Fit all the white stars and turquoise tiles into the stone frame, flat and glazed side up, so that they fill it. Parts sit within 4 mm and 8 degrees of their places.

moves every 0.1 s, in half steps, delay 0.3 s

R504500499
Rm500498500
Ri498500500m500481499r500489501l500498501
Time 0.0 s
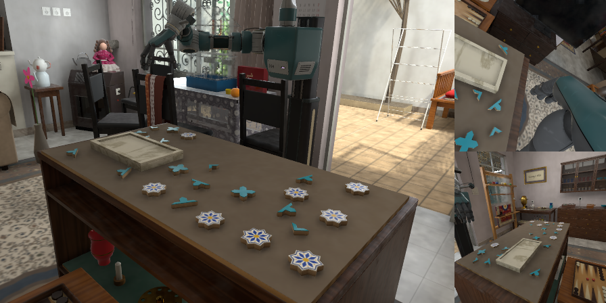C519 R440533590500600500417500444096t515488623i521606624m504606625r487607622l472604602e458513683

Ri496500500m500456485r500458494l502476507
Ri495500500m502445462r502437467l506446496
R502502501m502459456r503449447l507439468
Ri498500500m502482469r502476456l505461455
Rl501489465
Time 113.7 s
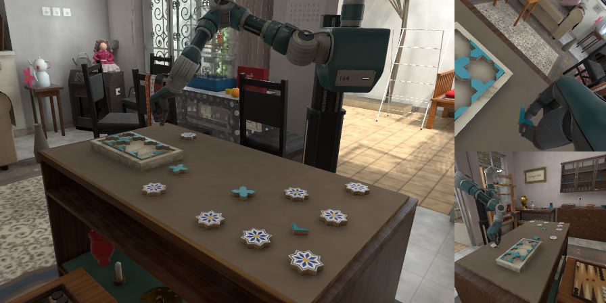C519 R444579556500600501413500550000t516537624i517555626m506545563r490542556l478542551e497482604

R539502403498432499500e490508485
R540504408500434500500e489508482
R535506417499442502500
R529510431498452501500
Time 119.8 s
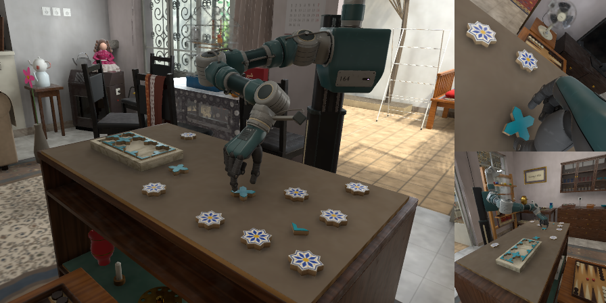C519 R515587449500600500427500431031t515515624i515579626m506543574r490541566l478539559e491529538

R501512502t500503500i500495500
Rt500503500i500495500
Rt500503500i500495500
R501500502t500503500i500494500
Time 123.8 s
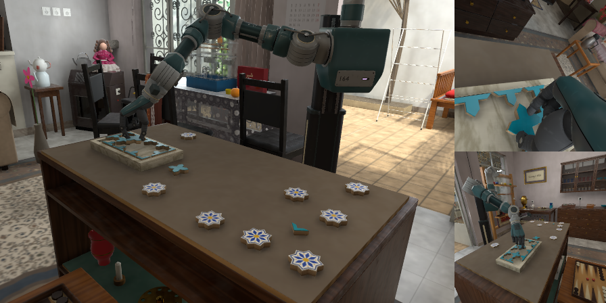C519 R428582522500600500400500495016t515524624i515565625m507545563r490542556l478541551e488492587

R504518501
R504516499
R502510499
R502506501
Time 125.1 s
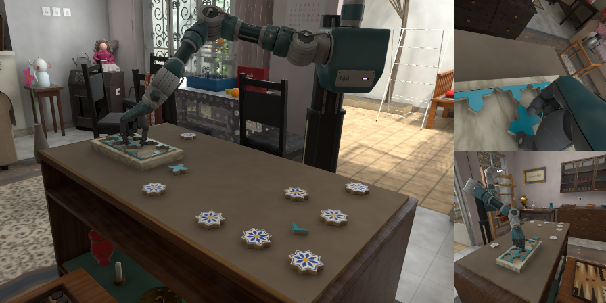C519 R428587522500600500400500494017t515523624i515566626m507545563r490542556l478541551e487494586

hold
R504498501i500504500m500499503r500499502l500499501
R504484499t500493500i500509500m500499507r500499504l501497503
R510470495500498500500t500495500m500499508l501498505
R530468476500492500500m500500506r500499507l500499503
R553476455500484500500m499500505r500499505l500500502
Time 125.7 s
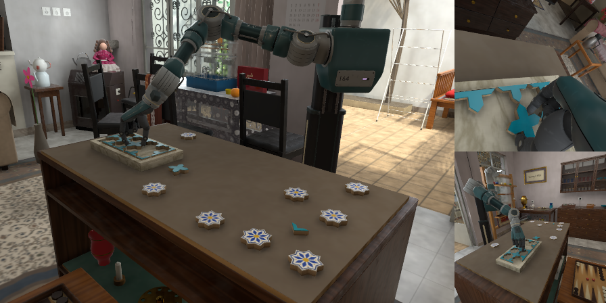C519 R428586522500600500400500494025t515519624i515573626m507544566r490541558l478540552e488493586

R573488436500476500500r500499505l500500502
R585496425500472500500e493516488
R590500420500472500500m500500501
R591502418500472500500l501500502
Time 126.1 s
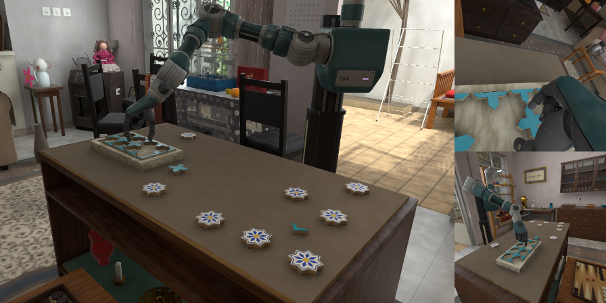C519 R436580515500600500401500486031t515515624i515579626m506543573r490540564l478539556e488491587

R588506422500470500500
R584510427500472500500
R572518440500478500500l500500501
R555526454500482500500
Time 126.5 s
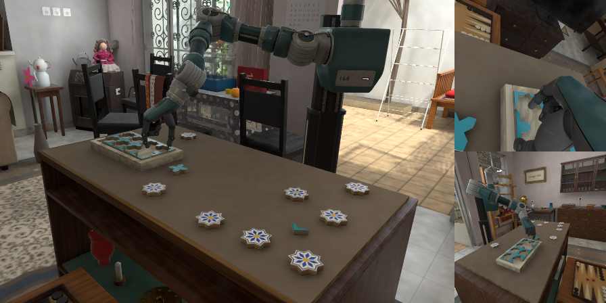C519 R454580498500600500406500466031t515515624i515579626m506543574r490540566l479539558e487495583

R533530472498488499500
R516528488
R504516499
R502506501500500500500
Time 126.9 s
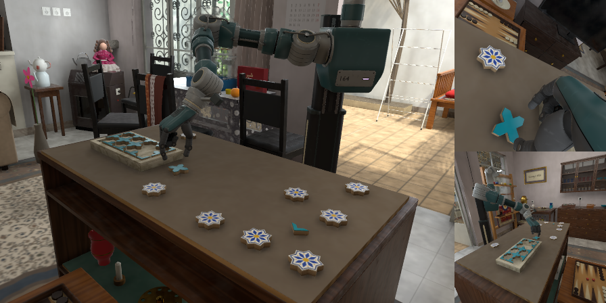C519 R468585485500600500413500451031t515515624i515579626m506543574r490540566l479539559e484502574

hold
hold
R504510501500498500500t500503501i500496500
R506520502500496500500t500505501i500494500
R506524502t500505500
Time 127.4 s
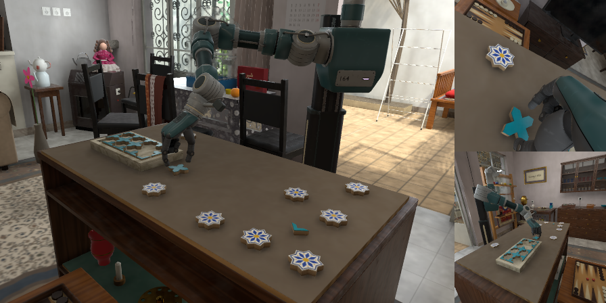C519 R469587485500600500413500450031t515515624i515579626m506543574r490540566l479539559e484503573

R503522503t500505500i500494500
R501514502t500505500i500494500
Rt500505500i500494500
Rt500505500i500493500
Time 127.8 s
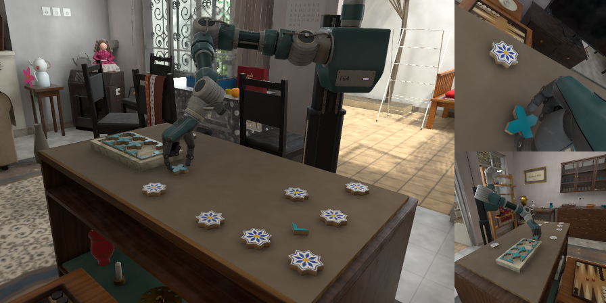C519 R469591485500600500414500449024t515519625i515573626m506543574r490540566l479539559e484504572

Rt500506500i500493500
Rt500504499i500495499
Rt501508498i501492497m500500498r500500498l500501499
Rt501513497i502487496m500500497r500500497l501500497
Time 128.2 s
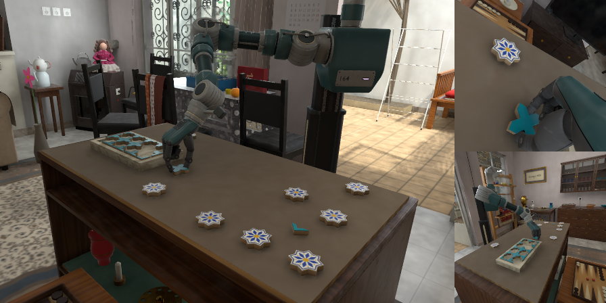C519 R469592485500600500414500449017t515524625i515568626m506543574r490540566l479539559e484504571

Rt501513496m500500497
Rt501514497i502487497m500500497r500500497l501500497
Rm500500497r500500497
R502498501m500500497r500500497l500500498
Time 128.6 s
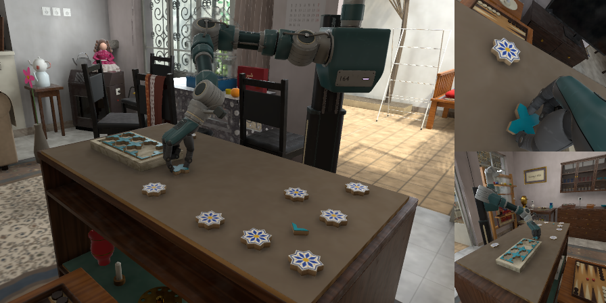C519 R469592485500600500414500449016t515525625i515566625m506544572r490540565l479539558e484504571

R502484501m500500497r500500497l500500498
R501468504
R490450514500506500500i501487496m500500497r500501497l500501498
R476442526500514500500e505480533
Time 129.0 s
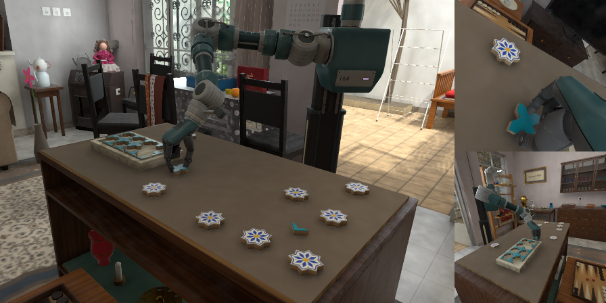C519 R469592485500600500414500449015t515525625i516566626m506544568r491540561l479539555e484504572

R450452548500526500500m500500497l500501498
R430474569500536500500m500501498r499501499
R419490578500540500500
R419500576500540500500
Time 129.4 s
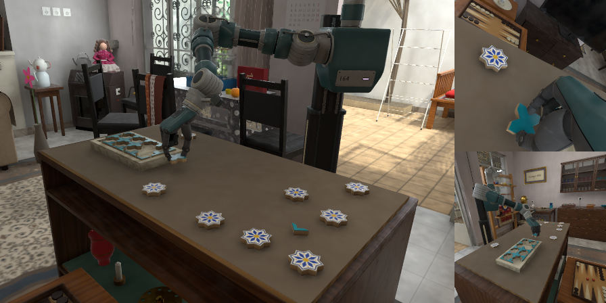C519 R466583487500600500412500453015t515525625i515566625m506544565r491540558l479540553e485501576

R430506567500536500500m500501499r500501499l500501499
R444510554499530502500
R462514537501520502500
R479516521502512501500
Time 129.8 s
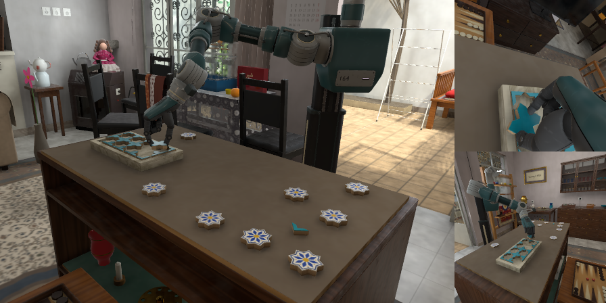C519 R450579502501600500402501479015t515525625i515566625m506545563r490541557l479541552e487495583

R493512508
hold
R504502501
hold
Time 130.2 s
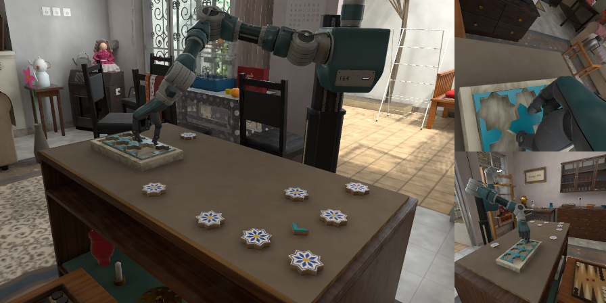C519 R441582511500600500400500495016t515525625i515566625m506545563r490542556l478542551e487494583

hold
R502506499500498500500
R502510499
R504516501499498502500
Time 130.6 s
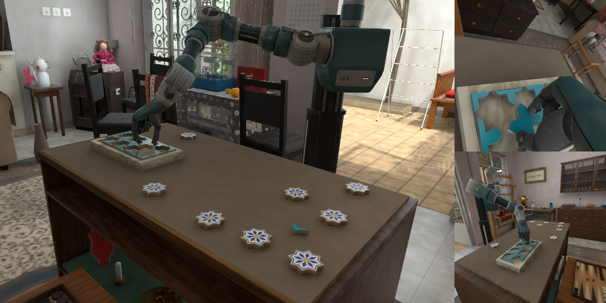C519 R441583511500600500400500495016t515525625i515566625m506545563r490542556l478542551e487494583

R504520501
R502516501
R502510501
hold
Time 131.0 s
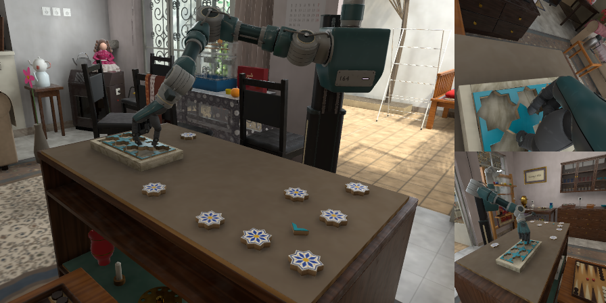C519 R441584511500600500400500494016t515525625i515566625m506545563r490542556l478542551e487495582

hold
R502502501
hold
Rt500510498i502490498r500501500
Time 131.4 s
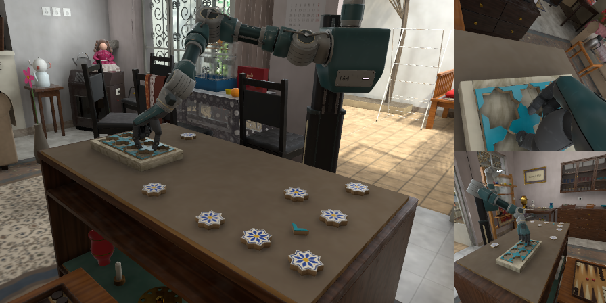C519 R441587511500600500400500494016t515525625i515566625m506545563r490542556l478542551e486495582

Rt500503499i501497499
R501502502t500499500i500501500r500499500
Rt500499500r500499500
Rt500498500i499502500
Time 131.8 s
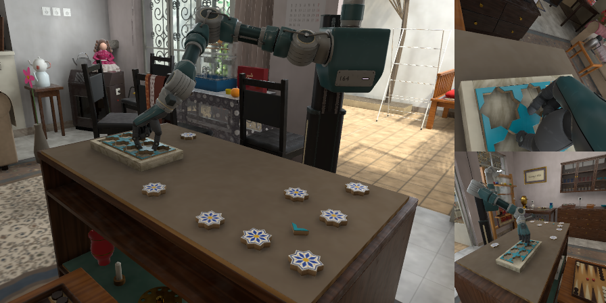C519 R441587511500600500400500494016t515525625i515566626m506545563r490542556l478542551e486496581

R502500501t500498500i500502500
Rt500496500i500505500m500499502r500500501l500499501
Rm500499505r500498503l500499503
R502496501t500499500m500500506r500499506l500499503
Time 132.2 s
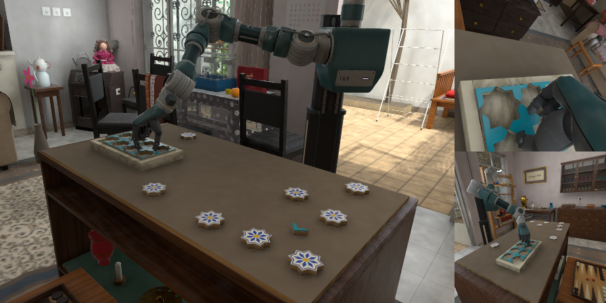C519 R441587511500600500400500494019t515523625i515569626m506545563r490542556l478541551e486496581

R504482499m500500506l501499506e502498513
R511468493m500500506r500500503l500500504
R532468470500498500500m500500502r500500502l500500502
R556476446501496498500i500499500m500500502r500500502l500500502
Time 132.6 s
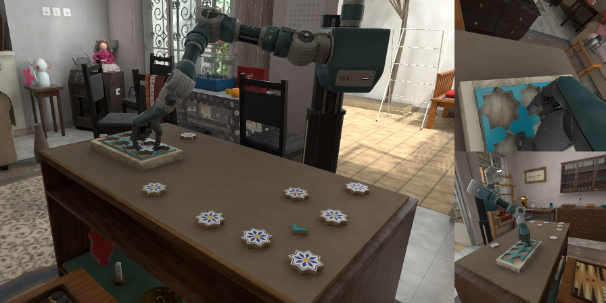C519 R441586511500600500400500494024t515520625i515573626m506545569r490540561l478540554e486496582

R577490423501494498500m500500502
R586498413500494500500m500499503r500500502
R590502408500492500500r500500502l500500501
R590500408500492500500
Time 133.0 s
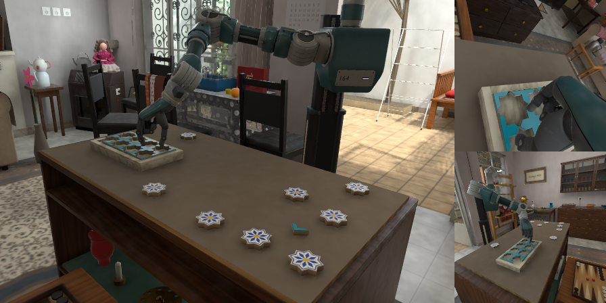C519 R449580503500600500400500492023t515521625i515573626m506544572r490540564l478540558e486496581

R590500408500494500500
R589500410500494500500l501499501
R589502410500494500500
R591502410498492499500
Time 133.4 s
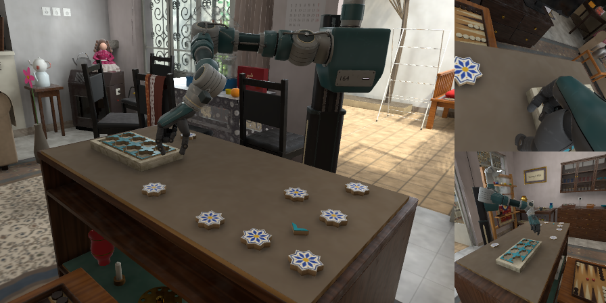C519 R467580483500600500401500487023t515521625i515573626m506543574r490540566l478540559e484507568

R591502410498492501500e527550410
R589500412499494502500
R589498410500494500500
R591502410500494500500
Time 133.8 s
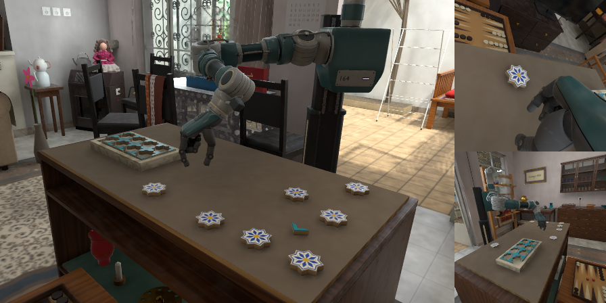C519 R486580463501600500402501482023t515521625i515573626m506543574r490540566l479539560e486521550

R591502410500492500500
R589500412498492499500
R589500412498494501500
R589500412498494501500
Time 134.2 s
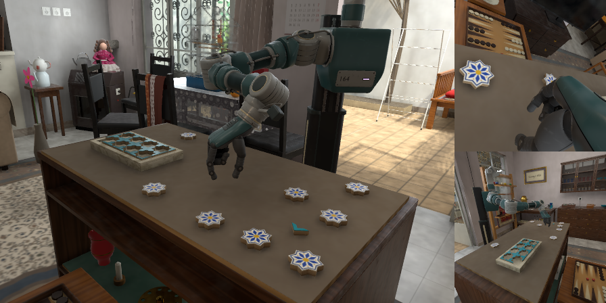C519 R505580443500600501403500477023t515521625i515573626m506543574r490540566l479539560e495530529

R591502412500494500500e588490415
R586506415500494500500e592482421
R574514426498494501500
R558524444498494501500
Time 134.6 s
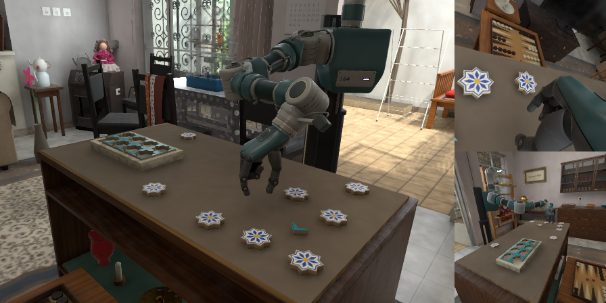C519 R526581421500600501404501472023t515521625i515573626m506543574r490540566l479539560e516533505

R534530468
R514528487
R504520499
hold
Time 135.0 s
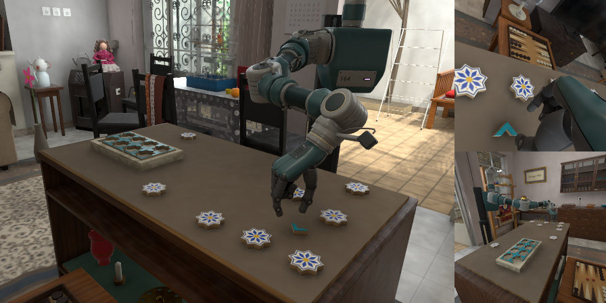C519 R538585408500600501405500469023t515521625i515573626m506543574r490540566l479539560e531533495

hold
R501500502
hold
R501502502t500504500i500496500
R505512504500498500500t500506500i500494500
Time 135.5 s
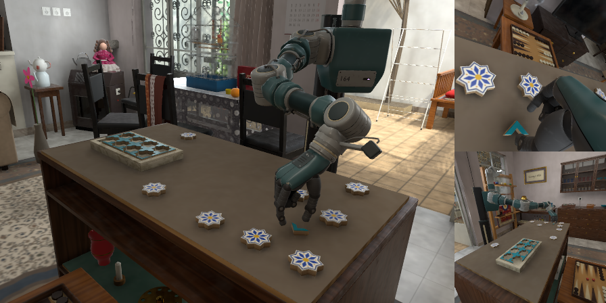C519 R538587408500600500405500469023t515521625i515573626m506543574r490540566l479539560e532534495

R508520507500496500500i500494500
R508524507t500505500i500494500
R503520503t500505500i500494500
Rt500505500i500494500
Rt500505500i501493500
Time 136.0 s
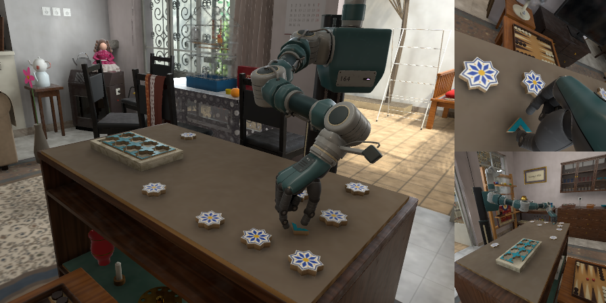C519 R539591408500600500406500467013t515527625i515566626m506543574r490540566l479539560e532535495

Rt500505500i501493500
Rt500505500i501493500
R501500502t500505500i501493500
Rt500502499i500496499
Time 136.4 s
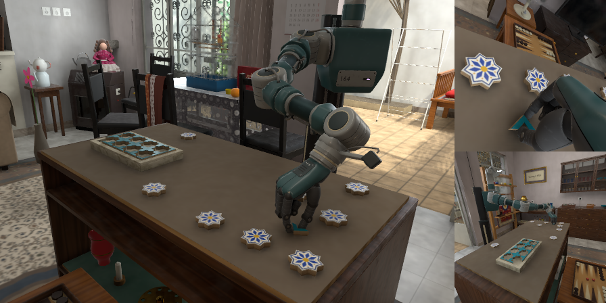C519 R539592408500600500406500467005t515532625i516559626m506543574r490540566l479539560e533536495

Rt500507498i501493497m500500499r500500499l500500499
Rt501510496i502490496m500500497r500500497l500500497
Ri501491497l501500497
Rt502511497m500500497r500500497
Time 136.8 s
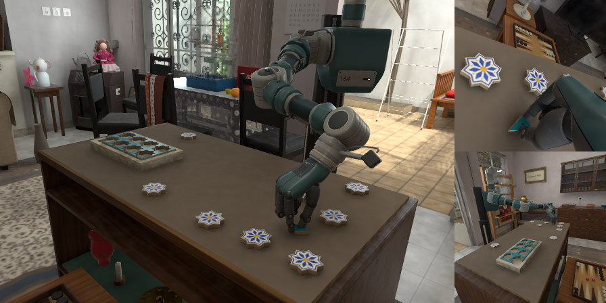C519 R539592408500600500406500467001t515533625i516555626m506543574r490540566l479539560e533536495

Rt501509498i501490497m500500497r500500497l501501497
Rt502509498m500500497
Rm500500497r500500497l500500498
Rm500500497r500500497l500500498
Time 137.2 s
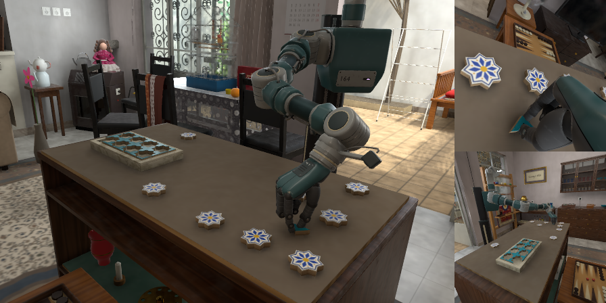C519 R539592408500600500406500467000t515535624i516555626m506544571r490540563l479539557e533536495

R501496502
R501480502m500500497r499501498l500501498
R498460506
R479444521500502500500
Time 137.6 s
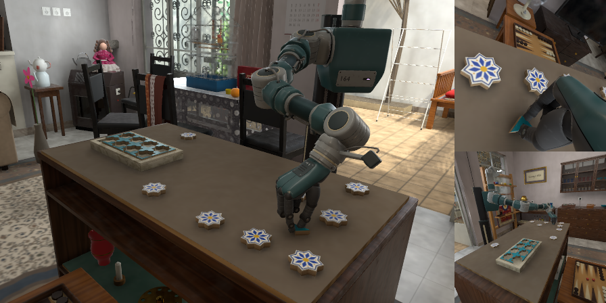C519 R539592408500600500406500467000t515535625i516555626m506544567r491540559l479540553e533536495

R454442543500508500500m500501498r500501499l500501499
R428460566500512500500
R409482582500516500500
R401496589500516500500r500501499l500501499
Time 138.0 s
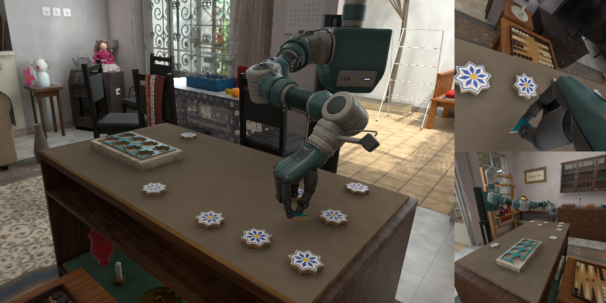C519 R536583411500600500405500468000t515535625i516555626m506544565r490541558l479541552e529533496

R401500589501516498500
R402500590502518499500
R402500590502518501500
R401500588500516500500
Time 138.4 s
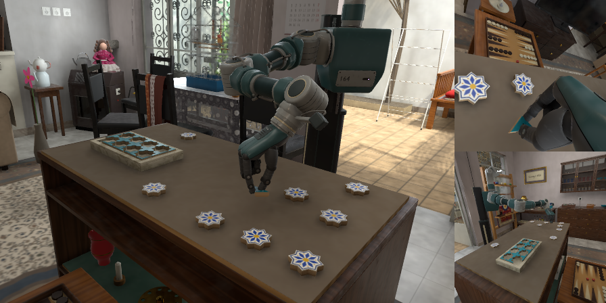C519 R517579428500600499402500479000t515535625i516555626m506545563r490542556l478542551e511530509

R401502588500516500500
R401500589502516501500
R401500589502518501500
R401500588500518500500
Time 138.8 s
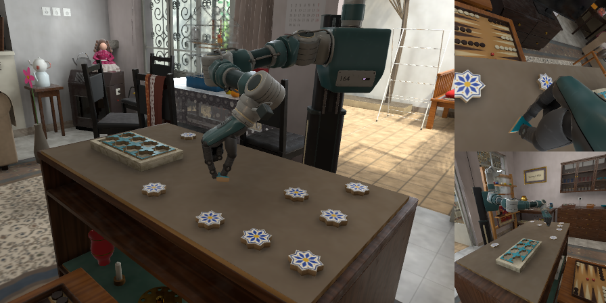C519 R496579446500600499400500491000t515535625i516555626m506545563r490542556l478542551e496527527

R403500588500516500500
R402498590500516500500
R401498589500516500500
R401500588500518500500
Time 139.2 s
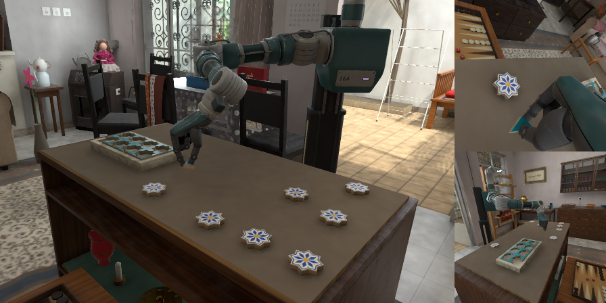C519 R472579467500600500400500505000t515535625i516555626m506545563r490542556l478542551e486519549

R401500588500518500500
R401500589502516501500
R401498589501516502500
R402498590499516502500
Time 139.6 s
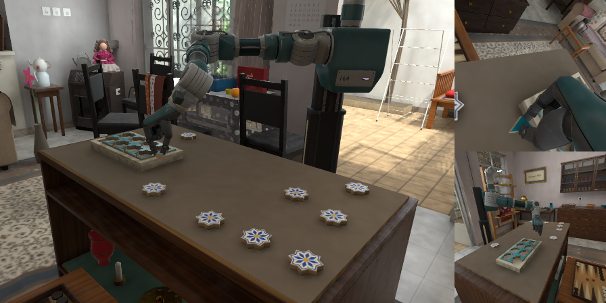C519 R450579486501600500402501518000t515535625i516555626m506545563r490542556l478542551e484511563

R403500588500518500500
R401500589500518500500
R401500588499516502500
R403498588499516502500
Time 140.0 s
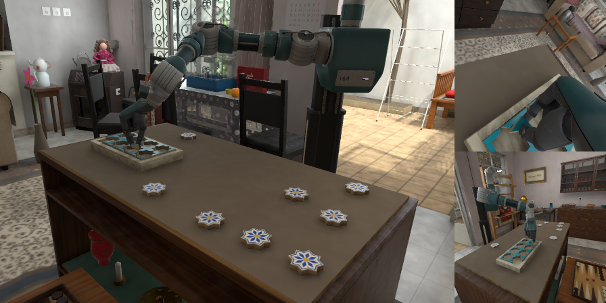C519 R431579503500600500404500528000t515535625i516555626m506545563r490542556l478542551e484506570

R406500585500516500500
R417504578500514500500
R431510563501512502500
R456516541501508502500
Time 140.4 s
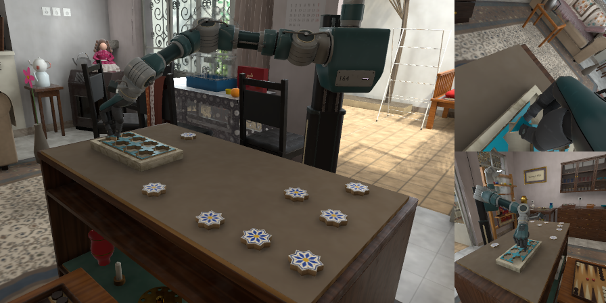C519 R410579521501600500408501540000t515535625i516555626m506545563r490542556l478542551e484504574

R477518522499504502500
R493510510499502502500
Rt503510497r500501499
R504500501
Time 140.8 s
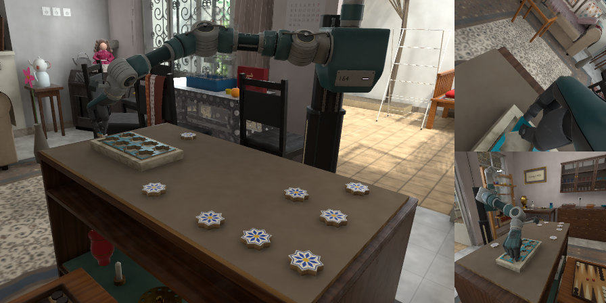C519 R397582533501600500411501546000t515535625i516555626m506545563r490542556l478542551e484507570

hold
hold
R504504499
R504510499
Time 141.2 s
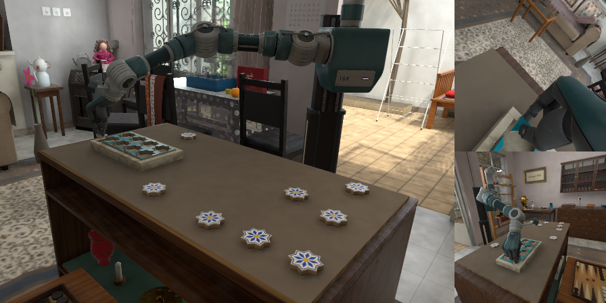C519 R396583534500600500412500547000t515535624i516555626m506545563r490543555l478542551e484508569

R504514499
R504514499
R504510501
R504506501
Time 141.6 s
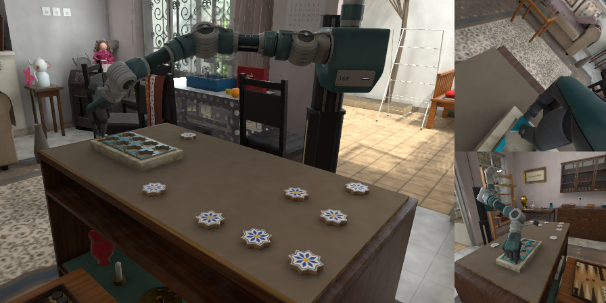C519 R396584533500600500412500547000t515535624i516555626m506545563r490543555l478542551e484508568

hold
hold
hold
hold
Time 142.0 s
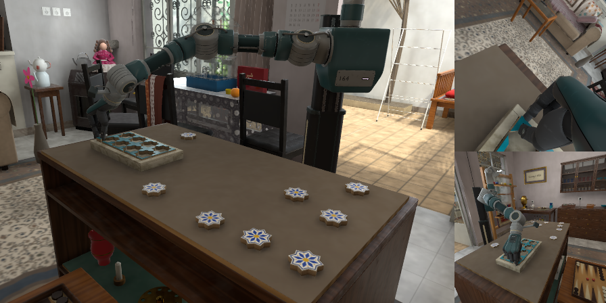C519 R396586533500600500412500547000t515535624i516555626m506545563r490543555l478542551e484509568

hold
hold
R506498502
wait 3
R502502501500498500500t501507498i501494498
R501502502500496500500t500502499i500498499
Rt500499500i500501500
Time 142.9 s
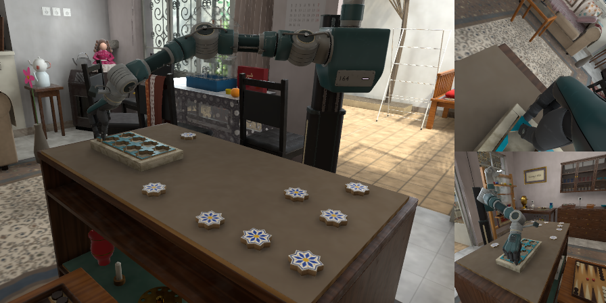C519 R397586533500600500412500547000t515535624i516555626m506545563r490543555l478542551e484508568

R503500503t500499500i500501500
Rt501498500i500502500
Rt501497500i500502500
Rt500495500i499507500m500500502r500499502l500499501
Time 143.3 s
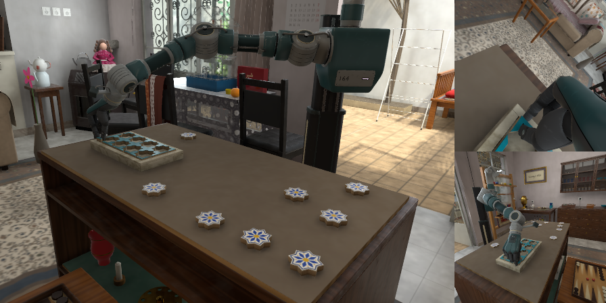C519 R396586533500600500411500545002t515533625i516556626m506545563r490543555l478542551e484508568

Rt500497500r500498504l500499503
Rt499500500i499504500m500499507r500498507l501497504
R504496499t500501500i500502500m500499504l501498505
R507482498t500495500i500507499m500498505l500499502
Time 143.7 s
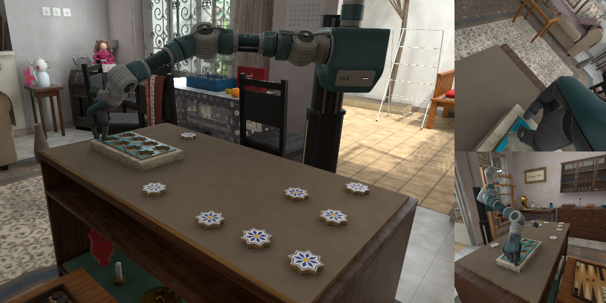C519 R396586533500600500411500545009t515529625i516561626m507545565r490542557l478541552e484508568

R514468489500498500500t500489500i500512499m500499504r500500502l500500502
R537472461500492500500t500484500i500516500r500500502l500500502
R562484433500486500500t500483500i500517500m500500502e500498513
R579494411500482500500t500486500i500514500m500501502r500500502l500500502
